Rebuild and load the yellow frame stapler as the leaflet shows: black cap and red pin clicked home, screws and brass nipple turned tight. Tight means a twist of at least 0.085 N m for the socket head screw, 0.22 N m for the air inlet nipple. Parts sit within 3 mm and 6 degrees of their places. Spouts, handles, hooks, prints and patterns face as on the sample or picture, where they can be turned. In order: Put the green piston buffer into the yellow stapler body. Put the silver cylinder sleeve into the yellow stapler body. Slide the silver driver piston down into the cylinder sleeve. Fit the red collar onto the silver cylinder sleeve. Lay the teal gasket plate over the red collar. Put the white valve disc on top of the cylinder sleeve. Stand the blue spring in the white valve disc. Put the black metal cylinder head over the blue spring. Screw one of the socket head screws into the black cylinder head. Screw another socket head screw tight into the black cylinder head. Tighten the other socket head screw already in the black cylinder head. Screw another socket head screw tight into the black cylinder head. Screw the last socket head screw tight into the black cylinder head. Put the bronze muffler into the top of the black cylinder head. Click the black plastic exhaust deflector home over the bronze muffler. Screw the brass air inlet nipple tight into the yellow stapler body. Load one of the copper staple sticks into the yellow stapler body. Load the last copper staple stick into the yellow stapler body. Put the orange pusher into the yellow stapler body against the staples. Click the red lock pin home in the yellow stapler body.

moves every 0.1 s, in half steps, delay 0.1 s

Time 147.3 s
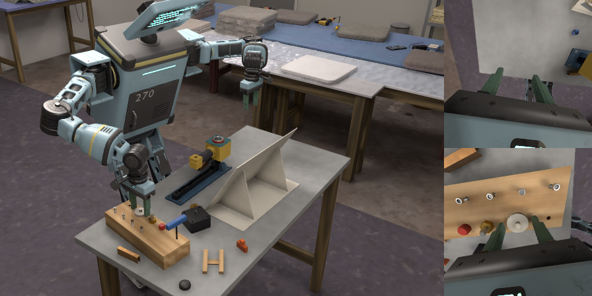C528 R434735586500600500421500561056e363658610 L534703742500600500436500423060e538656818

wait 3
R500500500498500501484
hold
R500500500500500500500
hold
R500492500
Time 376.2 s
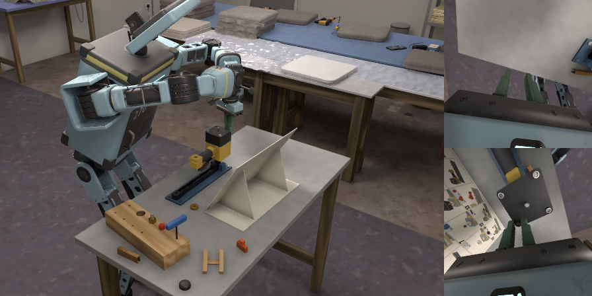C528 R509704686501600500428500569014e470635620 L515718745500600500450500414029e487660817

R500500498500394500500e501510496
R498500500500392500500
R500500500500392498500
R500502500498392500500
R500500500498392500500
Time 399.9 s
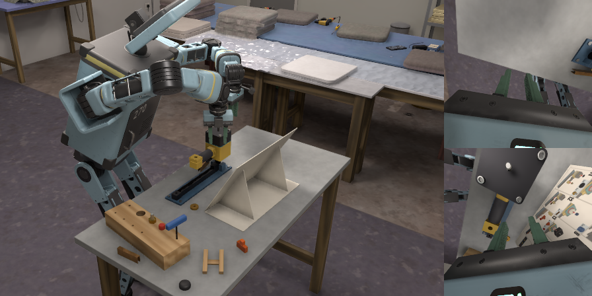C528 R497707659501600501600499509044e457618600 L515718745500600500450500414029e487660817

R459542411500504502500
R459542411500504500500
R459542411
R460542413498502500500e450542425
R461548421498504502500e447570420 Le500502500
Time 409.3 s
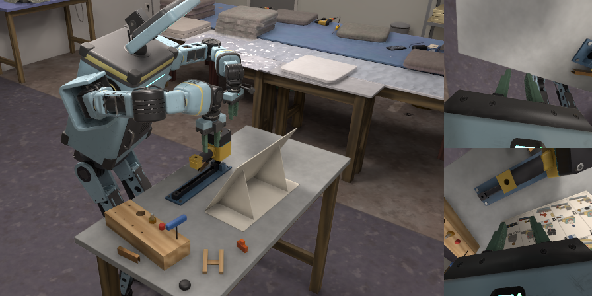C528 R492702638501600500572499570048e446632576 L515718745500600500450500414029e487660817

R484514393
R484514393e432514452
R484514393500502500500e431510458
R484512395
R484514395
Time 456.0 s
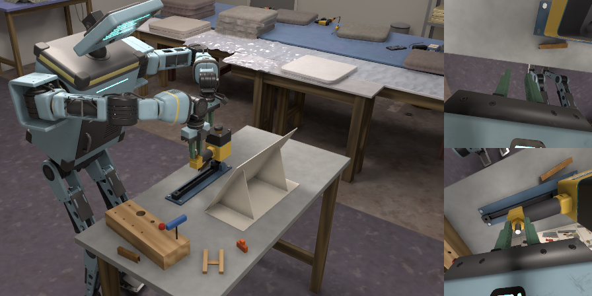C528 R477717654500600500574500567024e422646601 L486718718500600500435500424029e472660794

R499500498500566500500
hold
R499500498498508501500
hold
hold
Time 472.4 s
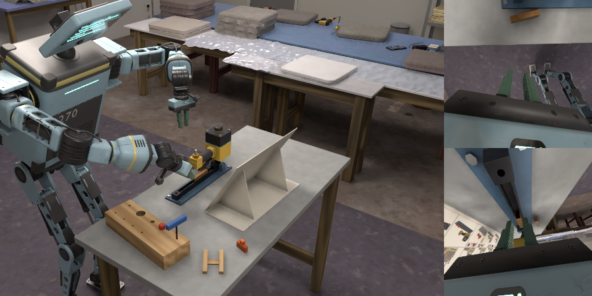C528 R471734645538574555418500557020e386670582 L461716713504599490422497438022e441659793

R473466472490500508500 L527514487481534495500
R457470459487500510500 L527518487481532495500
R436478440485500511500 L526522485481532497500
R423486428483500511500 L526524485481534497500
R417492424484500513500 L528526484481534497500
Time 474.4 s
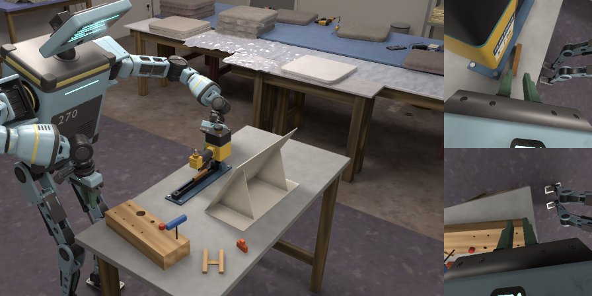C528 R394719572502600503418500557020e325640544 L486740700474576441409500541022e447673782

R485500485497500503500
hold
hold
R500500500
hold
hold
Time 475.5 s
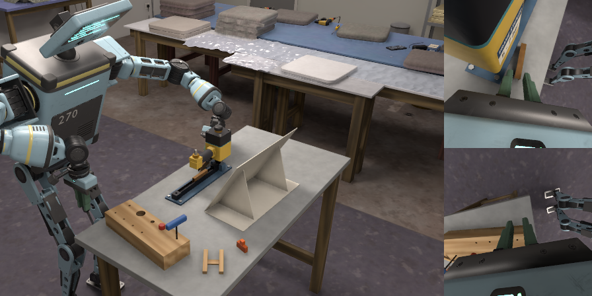C528 R391719569500600501418500557020e322640544 L487746696473576441409499541022e449676778

hold
L500500500
hold
hold
L500500500500502500487
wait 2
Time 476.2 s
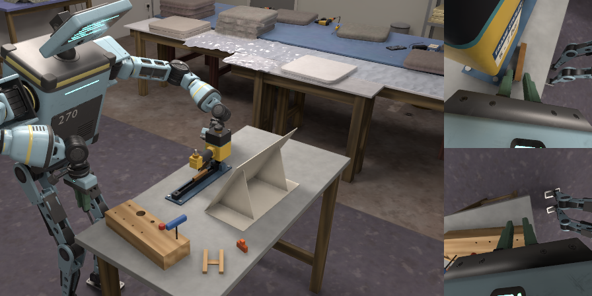C528 R391719569500600501418500557020e322640544 L486747696473576441409500541020e449677777

hold
L495492504
L487476516500500500496
L486464519499490498500
L487460505500476500500
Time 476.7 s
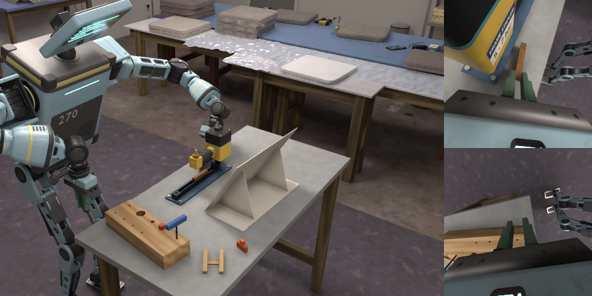C528 R391719569500600501418500557020e322640544 L485744698474577441409500540012e448675779

L486464493501466502500
L482468483500464500500
R500500500 L477472481500464500500
L472474479500462500500
L469476478498462501500
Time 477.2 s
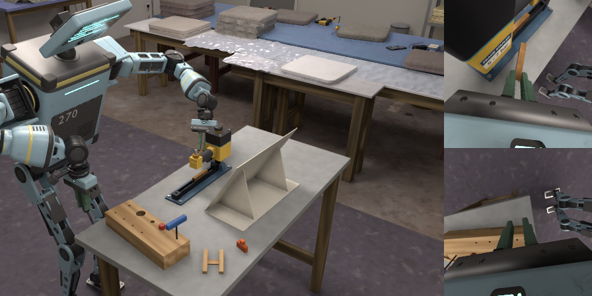C528 R391719569500600501418500557020e322640544 L480735695494577436400500509012e442669789

L469478476498462501500
L469480476501462502500
L467480477501464502500
L467482477500462500500
L465482478498462501500
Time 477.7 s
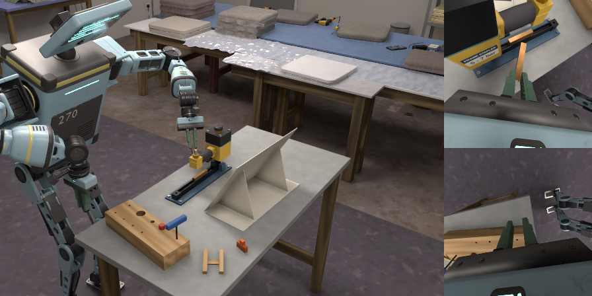C528 R391719569500600501418500557020e322640544 L471729689516577438403500475012e439665793

L467480477498462501500
L469478478500462500500
L471480477500462500500
L475480476500462500500
L475480476498460501500
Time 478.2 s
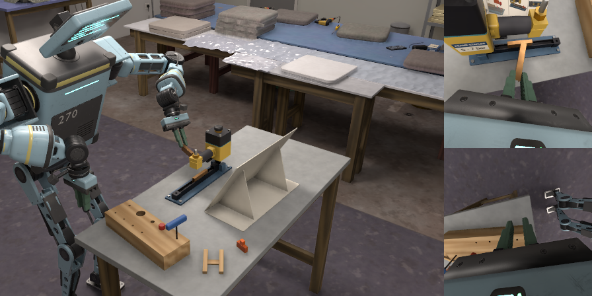C528 R391719569500600501418500557020e322640544 L462723682536577447418500443012e442670789

L477478475497460499500
L479480474500462500500e536536425
L482480473500462500500e538534413
L484480472500462500500e533534406
L487482473500462500500
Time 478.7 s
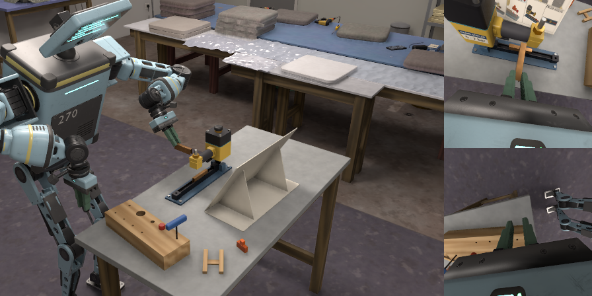C528 R391719569500600501418500557020e322640544 L456718675553576463444499417012e452680771

L490480472500462500500
L490482472500462500500
L494480470502464499500e513512401
L497482471500468500500e522466413
L497484473500470500500e533418422
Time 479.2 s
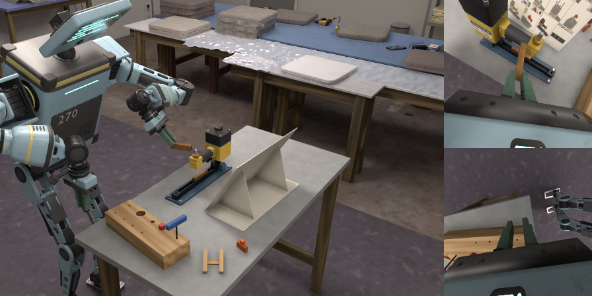C528 R391719569500600501418500557020e322640544 L454713667562577484475499403012e457687744

L502482473500468500500e528398421
L502480469501464502500e517402420
L505480465499462503500e504416420
L507480465498462501500e496432428
L509480464500464500500e489444431
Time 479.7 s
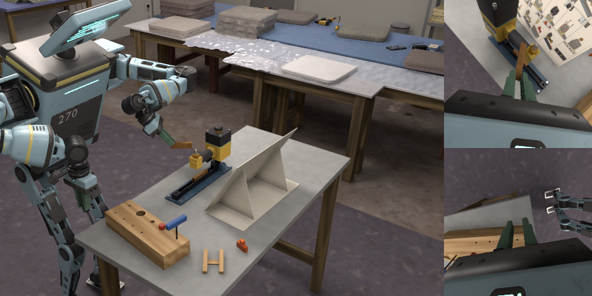C528 R391719569500600501418500557020e322640544 L455708659564577505508500400012e462664722

L511478463500464500500e485452437
L513478462498462501500e482458440
L514480462500462500500e480464441
L514480460500464500500e476468443
L514480460500464500500e473470444
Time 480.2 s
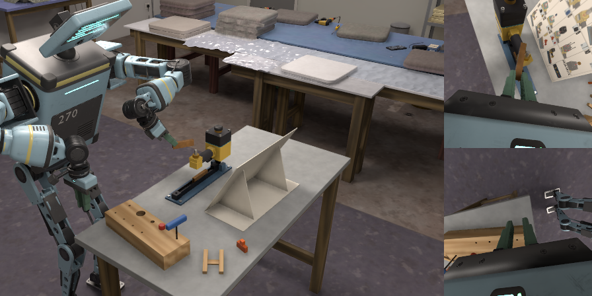C528 R391719569500600501418500557020e322640544 L458702648558577528543500410012e458651705

L512480460497464499500e471472445
L512486460497464499500e468480444
L512494460500464500500e463482442
L512504460500464500500e457484438
L510524466500470500500e460498445
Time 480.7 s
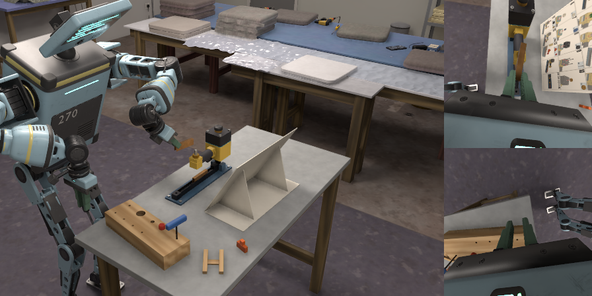C528 R391719569500600501418500557020e322640544 L461699637545577546572500430012e450644689

L508540473500476500500e464512454
L507568484499484498500e471524462
L503586492e481534475
L501564497e493532488
L502522499498500501500e498510496
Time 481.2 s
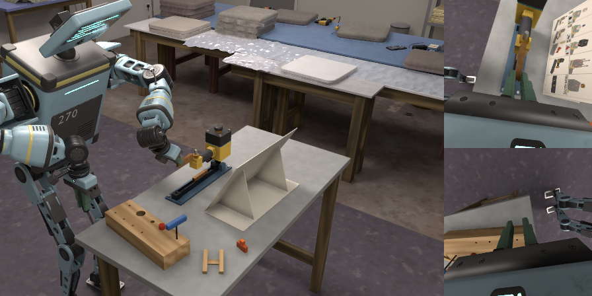C528 R391719569500600501418500557020e322640544 L463715632537576553582500443012e441649677

hold
hold
L498544501
L500586500
L500592500
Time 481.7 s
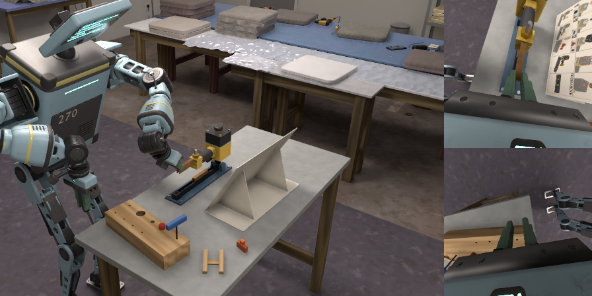C528 R391719569500600501418500557020e322640544 L463723632537577552582500443012e440652677

L501568497
L499546498
L500530500
hold
L498504501
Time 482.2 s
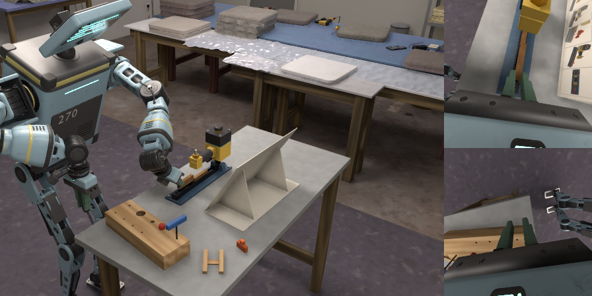C528 R391719569500600501418500557020e322640544 L463737632537577552582500443012e437664674

hold
L500500500
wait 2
L502508506
L503514512503500501500
L505514511
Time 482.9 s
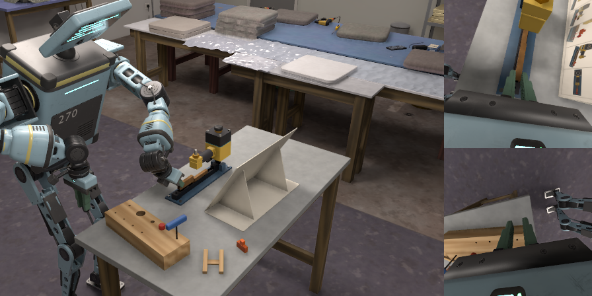C528 R391719569500600501418500557020e322640544 L463738633537577552582500443012e437665675

L503508503500500500500
L502504499
hold
L503506497
L505508496
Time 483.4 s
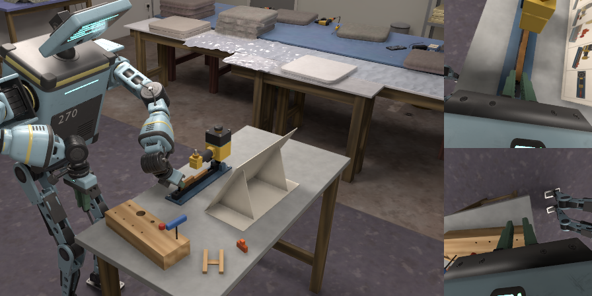C528 R391719569500600501418500557020e322640544 L464739634536577553582501443012e437666675

L502514499
L498516501e497502499
L498512501
hold
hold
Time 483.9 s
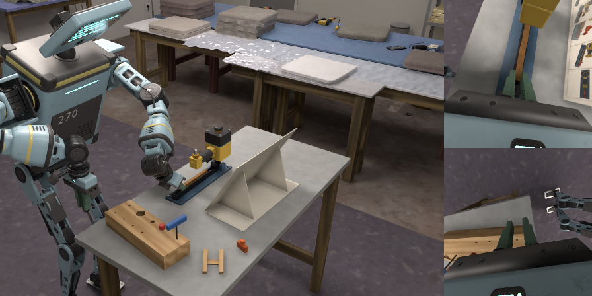C528 R391719569500600501418500557020e322640544 L464742634537577553582500443012e436667674

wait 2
L505500507
L511500515
L515500522
L516500524
L516500524
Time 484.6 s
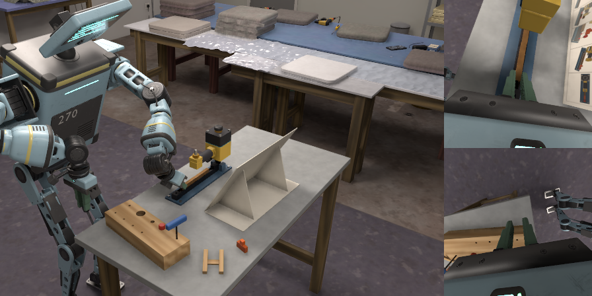C528 R391719569500600501418500557020e322640544 L466742636537577553582500443012e439666677

L515500522
L515500520
L512500514
L506500508
hold
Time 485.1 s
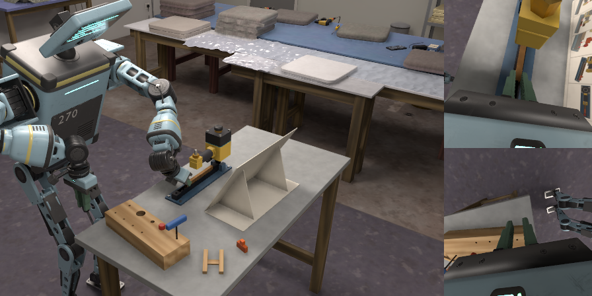C528 R391719569500600501418500557020e322640544 L470742642537577553582500443012e444665682

L500500500
hold
hold
R500500500500500500505 L500500500500500500510
L500500500500500500508
hold
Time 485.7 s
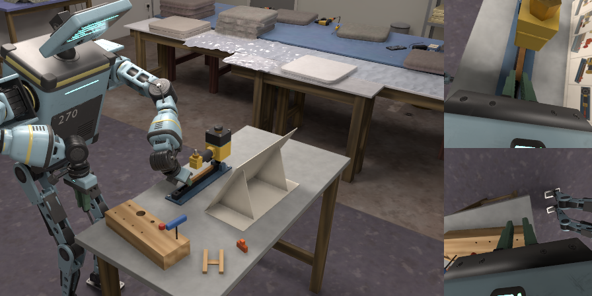C528 R391719569500600501418500557024e322640544 L470742642537577553582500443019e444665682

hold
hold
R500496500500510500500 L496496495
R498490501500522500500 L491490489
R494488502500530500500 L488482481
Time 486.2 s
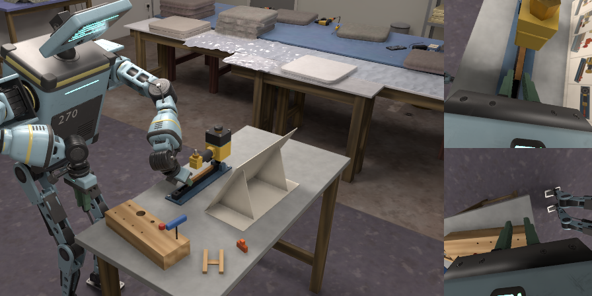C528 R391719569500600501421500561025e322640544 L469742642536577553582500443020e444665682

R493490503500534500500 L485478480
R491494504500536500500 L486468493495500504500e508470503
R489496505500536500500 L487460510490500506500
R490496506498536501500 L483454537485500511500
R488498507498538501500 L472456559482500514500
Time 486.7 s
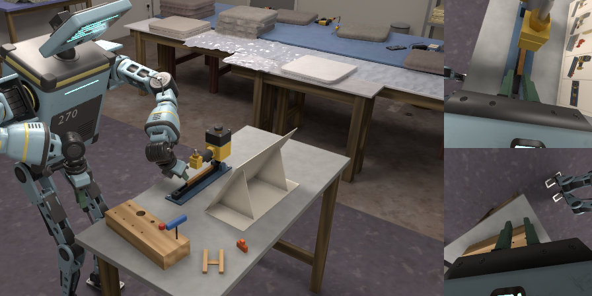C528 R388717570500600501445500584025e319640544 L466733640534581548582500442020e445658683

R486498508500538500500 L465456573480500515500
R485500506500536500500 L462458581480500515500e550452611
R484502504500536500500e484514498 L469460587480500515500e541456620
R483502507500536500500 L480460588480500515500e532464630
R483502507500536500500 L493460587479500517500
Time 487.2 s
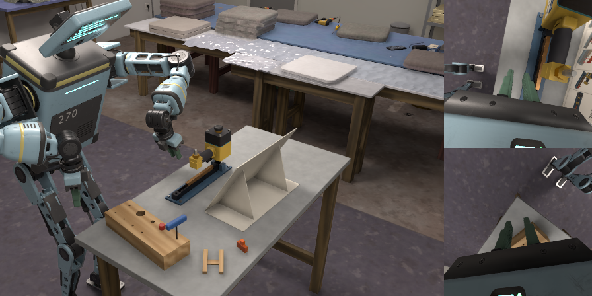C528 R385716572500600500478500597025e315642544 L457721661523592532581500442020e460645711

R483504507500536500500 L503460590479498517500
R483504507500536500500 L513458590479498517500
R482502509500536500500 L520458585481500517500
R485502506501530502500 L527460580480500515500
R489504505501522502500 L529464575482500514500e466498618
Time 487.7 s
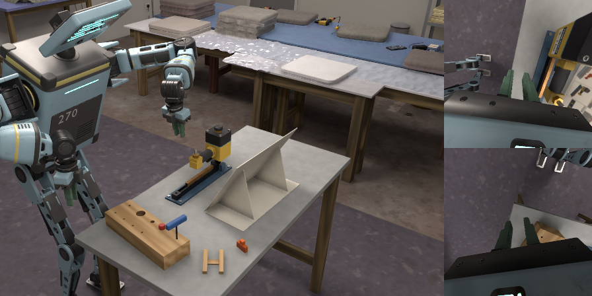C528 R380717574500600500511500599025e311644544 L460710685509599512582500442020e462641750

R494502502500512500500 L528470562485500511500e467500592
L522476549489500509500
L516484533494500507500
L510490520497500503500
L506496508498500501500
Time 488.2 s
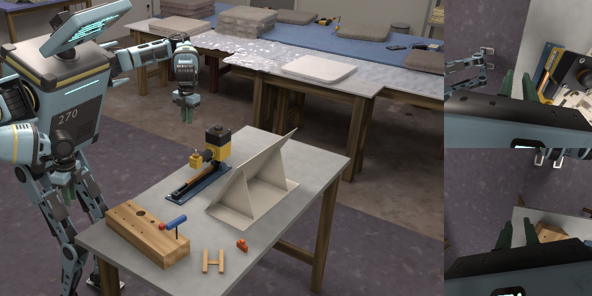C528 R379717574500600501519499598025e310644544 L466703698500600501582500442020e454642773

hold
hold
B501500501
B506497508
B514492522
B525487538
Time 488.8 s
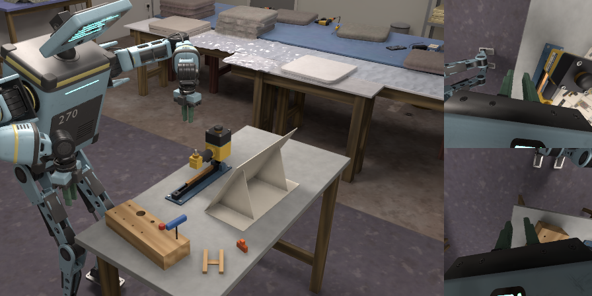C528 R380717574500600500518500598025e312644542 L466703700500600500582500443020e453643775

B534482552
B541479562
B545477568
B546477570
B545478567
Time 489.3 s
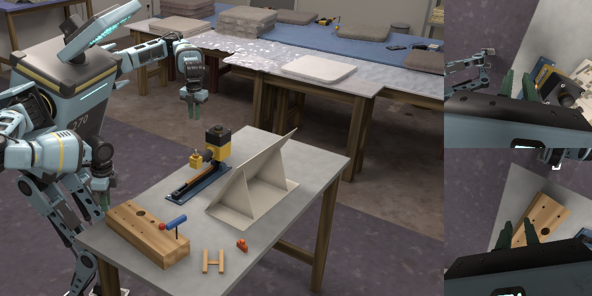C528 R414718567500600501498499600025e353644523 L474703707500600500592500460020e445643779

B541480561
B533483551
B524487538
B515492523
B505498509
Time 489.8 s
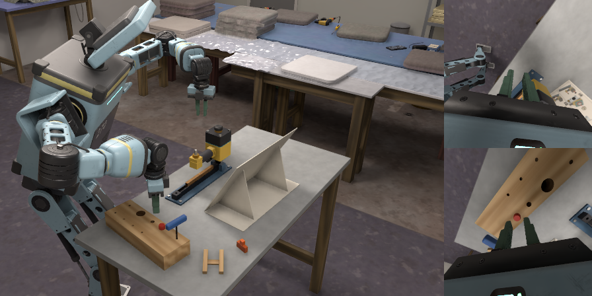C528 R452718567499600501477499597025e401644511 L480703717500600500598500481020e436643781

hold
hold
hold
hold
hold
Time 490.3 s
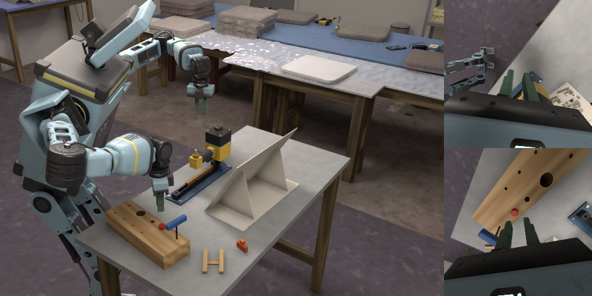C528 R453717568500600500475500597025e404644511 L479703719500600500598500482020e435643781

hold
hold
R504488502500506500500
R512480503500514500500
R530482509500524500500
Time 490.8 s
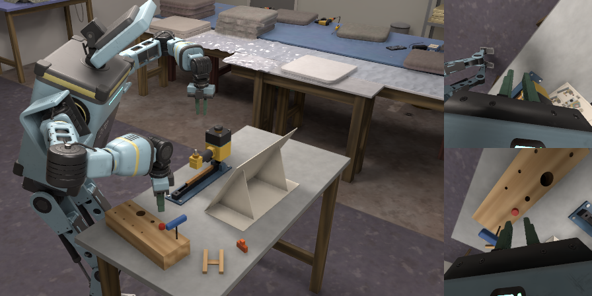C528 R454717568500600501477499597025e404644511 L480703718500600500598500482020e435643781

R547490514500532500500
R565502519500536500500
R579514522500538500500
R585520522500538500500e572494543
R585524520500538500500e570498547
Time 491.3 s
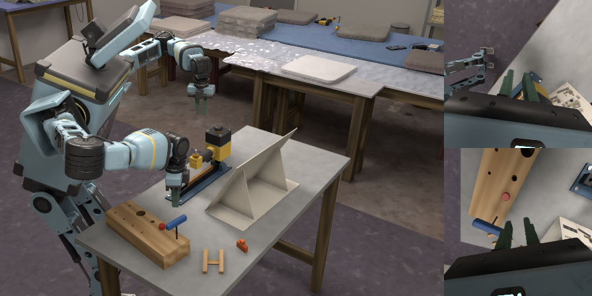C528 R468715572500600501506499600025e416642517 L480703718500600500598500482020e436643781

R584524510498538498500e562506545
R584524500498538498500e552512540
R583524490500538498500e546516538
R581522480500538498500e538512536
R580526468500538500500
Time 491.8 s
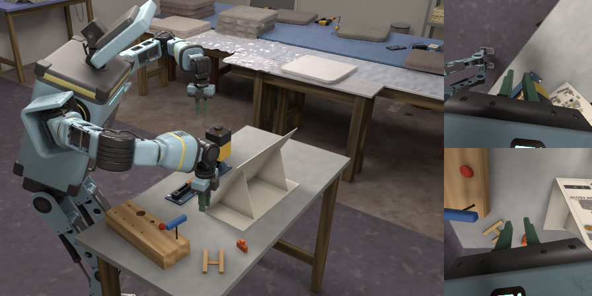C528 R491722574500600500542500591025e433643529 L480703718500600500598500482020e435643781

R578524460500538500500
R576528455500538498500
R574528453498536498500
R562530459498532498500
R548532468498524498500
